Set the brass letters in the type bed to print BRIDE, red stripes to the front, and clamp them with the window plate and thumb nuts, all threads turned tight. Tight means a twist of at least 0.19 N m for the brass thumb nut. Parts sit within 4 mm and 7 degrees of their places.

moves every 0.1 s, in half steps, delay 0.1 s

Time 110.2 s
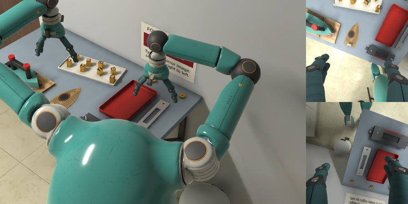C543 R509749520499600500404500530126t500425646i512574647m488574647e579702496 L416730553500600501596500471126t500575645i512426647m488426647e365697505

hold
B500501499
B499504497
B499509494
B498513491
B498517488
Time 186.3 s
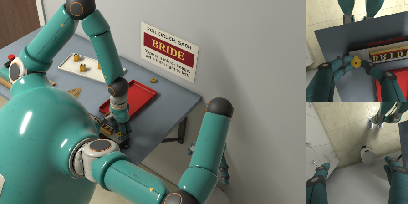C543 R549749442500600500440500580126t500425646i512574647m488574647e521706374 L476789510500600500437500578017t500517645i512483646m488484646e448666530

L500508500
L500508500
L500508500
L500506500
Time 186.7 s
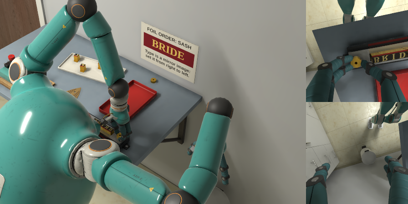C543 R549749442500600500440500580126t500425646i512574647m488574647e521706374 L476791510500600500437500578017t500517645i512483646m488484646e449667529

hold
L500504500
hold
L500500500
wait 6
L500500500500502500500
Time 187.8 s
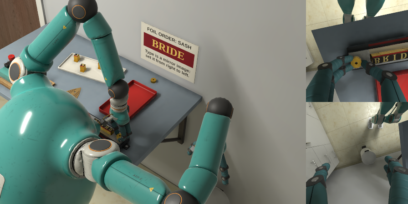C543 R549749442500600500440499580126t500425646i512574647m488574647e521706374 L476791510500600500437500578017t500518645i512483646m488485646e449667529

Lt500491497i500507498m500507498
L500502500500502500500
hold
Li500506498
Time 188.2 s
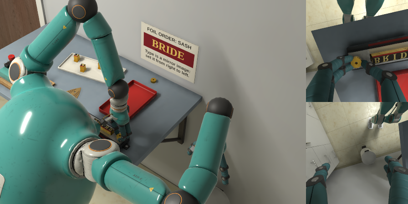C543 R549749442500600500440499580126t500425646i512574647m488574647e521706374 L476791510500600500438500579017t500518645i512483646m488484646e449667529

Lt500492497m500506498
L500500500500502500500
L501498498500514500500
L503496499498528499500
L503496499498550499500
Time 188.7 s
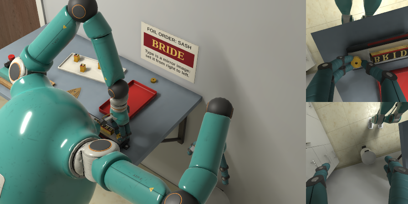C543 R549749442499600500440499580126t500425646i512574647m488574647e521706374 L477791509500600500447500585017t500518645i512483646m488485646e449667531

L501496498500572500500
L501496498500592500500
L499496497497604501500e509530574
L499498497497608501500e513550603
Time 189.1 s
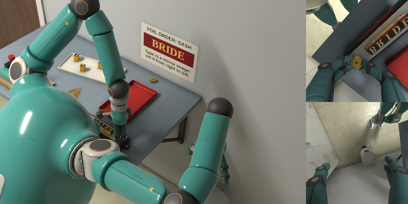C543 R549749442500600500440499580126t500425646i512574647m488574647e521706374 L477791509500600500509500600017t500519646i512484646m488485646e451671541

L499498497498610499500e511554591
L499498497498610499500
L499498497500610500500
L499498497500610500500
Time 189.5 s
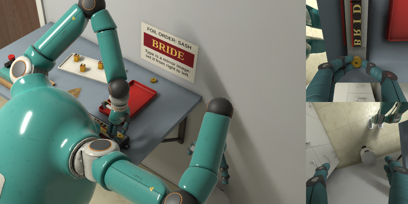C543 R549749442500600500440499580126t500425646i512574647m488574647e521706374 L477791509500600500585500552017t500519646i512484646m488485646e453681557

L499498497498610499500e502524529
L498498499498610499500
L498498499498610499500
L498498499500610500500e503524522
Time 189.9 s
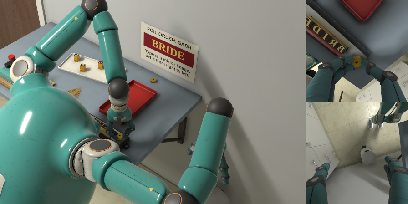C543 R549749442500600500440499580126t500425646i512574647m488574647e521706374 L477791509500600500599500483017t500518645i512484646m488485646e454687563

L498500499500610500500
L498500499498610499500e501518515
L498500499497606501500
L498500499500590500500
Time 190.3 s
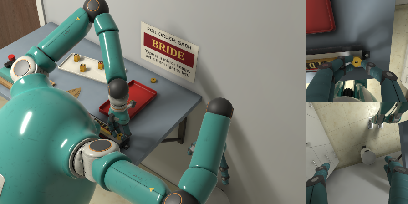C543 R549749442499600500440499580126t500425646i512574647m488574647e521707374 L477791509500600500548500412016t500518645i512483646m488486646e454691567

L500500500500570500500t500494498i500504499m500503499
L500496500500538500500t500498500i500501500m500501500
L500492500500508500500t500501500i500499500m500499500
L501492498500488500500t500502500i500499500m500498500
